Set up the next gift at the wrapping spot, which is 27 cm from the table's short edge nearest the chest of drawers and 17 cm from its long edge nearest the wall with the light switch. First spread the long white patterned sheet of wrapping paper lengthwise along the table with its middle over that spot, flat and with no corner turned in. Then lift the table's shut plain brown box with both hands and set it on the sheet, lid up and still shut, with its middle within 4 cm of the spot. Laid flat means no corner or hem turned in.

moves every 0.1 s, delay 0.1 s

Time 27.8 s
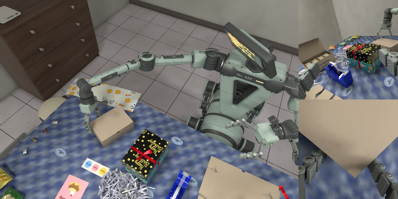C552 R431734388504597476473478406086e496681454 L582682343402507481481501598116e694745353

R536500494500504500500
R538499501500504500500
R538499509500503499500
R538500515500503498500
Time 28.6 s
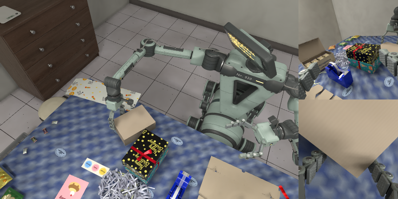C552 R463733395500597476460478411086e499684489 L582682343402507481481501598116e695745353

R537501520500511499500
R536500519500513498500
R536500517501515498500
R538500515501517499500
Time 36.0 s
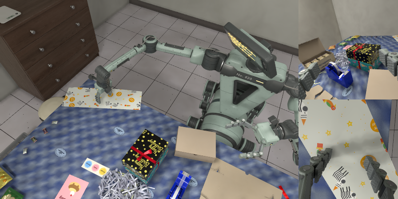C552 R433741437483598513562500578070e500685493 L583682343402507481481501598116e695745353

R513502471500475499500
R512502477500475500500
R512502484500475500500
R511502489500475499500
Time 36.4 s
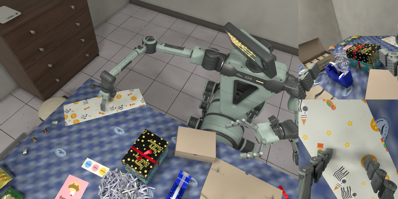C552 R439741426480598506530500595070e499685492 L582682343402507481481501598116e695745353

R511502492500475499500
R511502493500475499500
R511502493500475499500
R510502494500475499500
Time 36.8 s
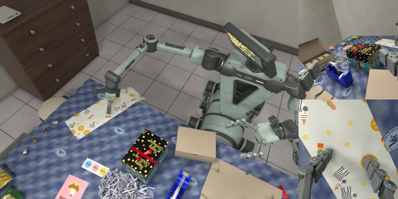C552 R444741422479598499493500600070e501685495 L583682343402507481481501598116e695745353

R509502495500475500500
R507502498500475500500
R504502500500475499500
R502502503500475499500
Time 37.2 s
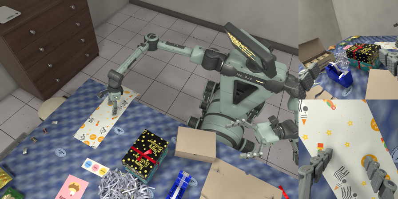C552 R448741420481598491457500590070e502685499 L583682343402507481481501598116e695745353

R501502504500475500500
R501502505500475500500
R500502506500475500500
R500502506500475500500
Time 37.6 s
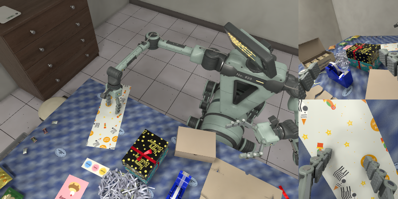C552 R448741421486598485427500569070e503685502 L583682343402507481481501598116e695745353

R501502505501475500500
R501502506501475500500
R501502507500475500500
R500502507500475500500
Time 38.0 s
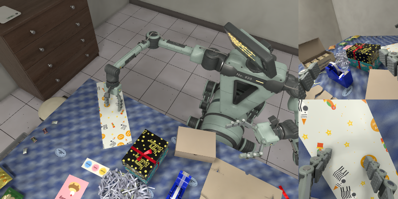C552 R449741423492598481407500538070e504685503 L583682343402507481481501598116e695745353

R500502507501475500500
R500502507501475500500
R501502508500475500500
R501502508500475500500
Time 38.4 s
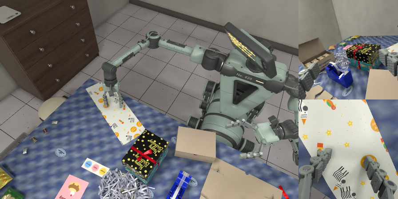C552 R449741426500598479400500501070e504685504 L583682343402507481481501598116e695745353

R500502508500477500500
R500502505500482500500
R500502504501488500500
R500502502501493500500
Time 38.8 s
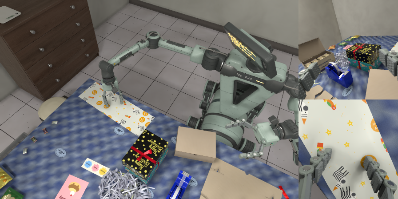C552 R449741429507598480405500469070e504685503 L583682343402507481481501598116e695745353

hold
hold
hold
Le513489493
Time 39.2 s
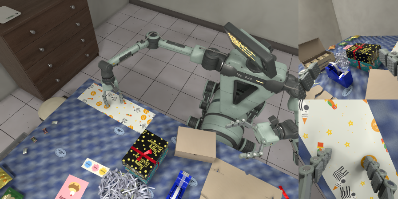C552 R449741430508598481407500464070e504685502 L583682343402507481481501598116e695745353

Le525477487
Le528472486
Le527471487
Le525471489
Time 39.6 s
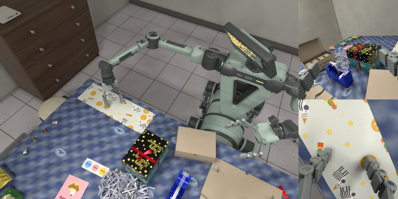C552 R449741430508598481407500464070e504685502 L582682343402507481481501598116e703737349

Le521473491
hold
hold
hold
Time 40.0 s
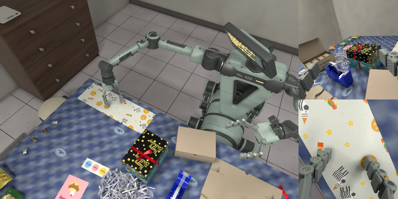C552 R449741429508598481407500464070e504685502 L583682343402507481481501598116e711727346

hold
L499500500
L495501501501501500500e498498498
L488503502503502499500e491498495
L480505504504504499500e481500493
L471506509506506498500e472501490
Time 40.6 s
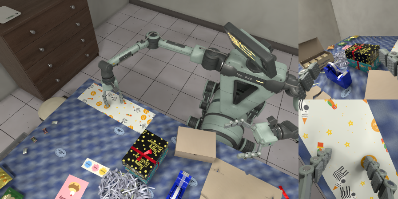C552 R449741430507598481407500464070e504685502 L580683343402508483482499598116e709727345

L463508514507508497500e463498488
L455511521507510495500e456495487
L448514529507512493500e449491487
L443516538506513491500e443486488
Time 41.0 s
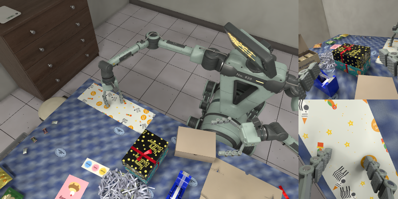C552 R449741430507598481407500464070e504685502 L564686349401513495494489599116e694726339

L442519547504514489500e439481491
L443524554502514488500e438474494
L446528558499513486500e437471499
L451532559496513485500e437466504
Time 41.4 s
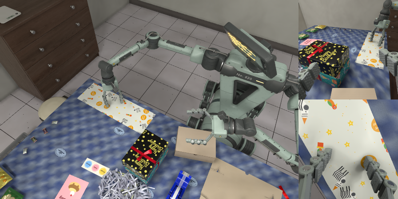C552 R449741429507598481407500464070e504685502 L539695368405528517512482598116e668718335

L458536558494512484500e442463508
L465538552492509485500e446462513
L472538544490507486500e451464517
L478536535489506487500e459466518
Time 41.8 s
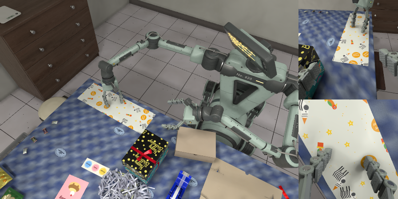C552 R449741429507598481407500464070e504685502 L519710392418550529525485596116e642703338

L484533526489504489500e466469518
L488528518490503491500e473474517
L491522512492502493500e479480515
L494515507494501496500e486486511
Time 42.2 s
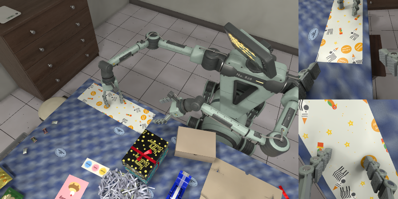C552 R449741430507598481407500464070e504685502 L511724404430568525530496595116e626690345

L497508504496500498500
hold
L500501500
hold
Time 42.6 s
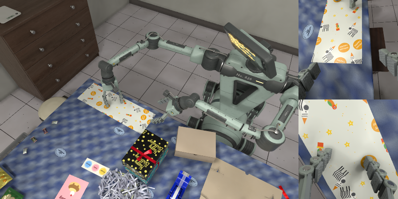C552 R449741430508598481407500464070e504685502 L509728406434572521530500595116e622686348

hold
R500498500500500500503 L499500500500500500460
R500494500500501500500 L499501501500500500460
R503489497500505500500 L500502501500500500460
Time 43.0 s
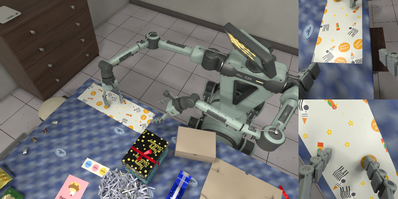C552 R449740430508598481407500464070e504685502 L509729406434572521530500595116e622686348

R507487494500510500480 L500503501
R512491490499518500500 L500503501
R517496486499526500500 L499503502500501500460
R520499484499530500500 L500503502500501500460
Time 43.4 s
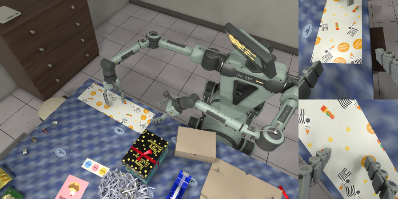C552 R452736427504598479402500479073e505685504 L509730406434572521530500595101e622687348

R521500483499531501500 L500504501500500500460
R521501483499532501500 L500504502500500500460
R521501483499532500500 L500504502500500500460
R521500483499532499500 L499504501500500500460
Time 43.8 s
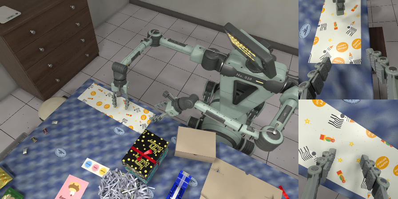C552 R461736420492597479403498525050e506685507 L509731407434572521531500595074e621687349

R521500483499532500500 L499504502500500499460
R521501483499532500500 L500504502500500499460
R520501484498532500500 L500504502500500500464
R520501483498532500500 L500504502
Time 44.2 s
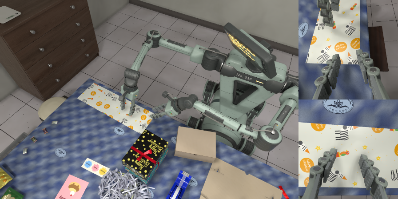C552 R471736413483597483426498568050e505685504 L508733408434572521531500595036e621688349

R520501484499531500500 L499504502
R518502486500526500500 L498506503
R514505489499521500500 L497508505
R508508494499513500500 L497510505
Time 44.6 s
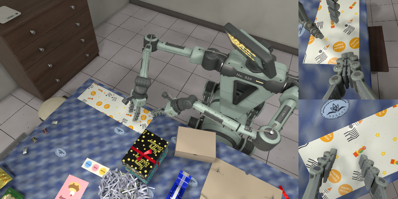C552 R479736406476597491463499593050e501686496 L508735409434572521531500595000e620689350

R504510498500505500500 L498510503
R501509500 L499507502
R500506500 L500504501
L500502500
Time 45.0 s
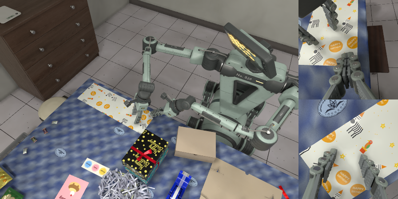C552 R482740405475597493474500597050e500687493 L507739410434572521531500595000e619692351

hold
hold
hold
L500501500
L500502500
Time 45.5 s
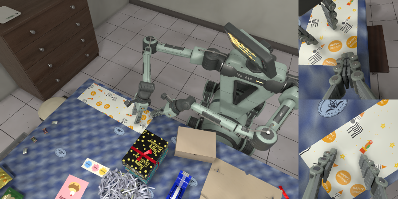C552 R482740405475597493474500597050e500687493 L507739410434572521531500595000e619692351

hold
L499502500
hold
L500501500
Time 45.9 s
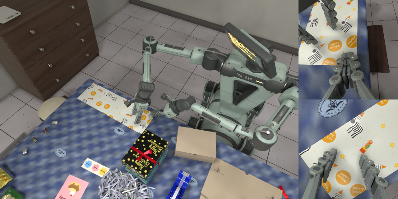C552 R482740405475597493474500597050e500687493 L507740410434572521531500595000e619692351

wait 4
L499500500
L498500499
L497500499
L496501499
L496501499
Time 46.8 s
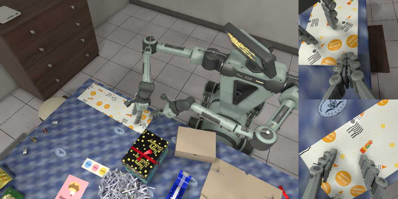C552 R482740405475597493474500597050e500687493 L507740410434572521531500595000e619692352

L497501499
L497500499
L497501499
L497501499
